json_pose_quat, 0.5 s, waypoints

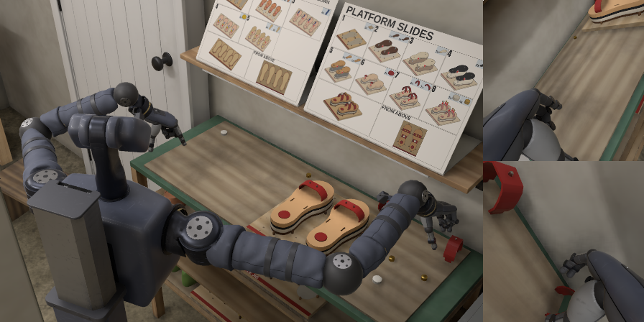R 460 -743 860, -10 -38 -92, 97 -26 0, 67, tips 15 6 125, 24 88 125, 6 88 125, -10 40 66, -22 39 59. L 492 111 921, 0 0 -100, -64 77 0, 63, tips 15 6 124, 15 -100 125, 6 -43 74, -10 -41 66, -22 -39 60. Base. Camera -837 -717 1991, 74 32 -59, 39 -92 -1
{"right": {"position": [0.460, -0.743, 0.860], "rotation": [0.123, 0.777, 0.597, -0.158], "gripper": 0.067, "thumb": [0.015, 0.006, 0.125], "index": [0.024, 0.088, 0.125], "middle": [0.006, 0.088, 0.125], "ring": [-0.010, 0.040, 0.066], "little": [-0.022, 0.039, 0.059]}, "left": {"position": [0.492, 0.111, 0.921], "rotation": [0.000, 0.341, -0.940, 0.000], "gripper": 0.063, "thumb": [0.015, 0.006, 0.124], "index": [0.015, -0.100, 0.125], "middle": [0.006, -0.043, 0.074], "ring": [-0.010, -0.041, 0.066], "little": [-0.022, -0.039, 0.060]}, "base": [0.000, 0.000, 0.000]}

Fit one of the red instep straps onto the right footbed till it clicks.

{"right": {"position": [0.451, -0.778, 0.845], "thumb": [0.015, 0.007, 0.125], "index": [0.023, 0.086, 0.125], "middle": [0.006, 0.086, 0.125], "little": [-0.021, 0.040, 0.060]}, "left": {"thumb": [0.015, 0.007, 0.124], "index": [0.015, -0.100, 0.126], "middle": [0.006, -0.044, 0.074], "little": [-0.021, -0.039, 0.060]}}
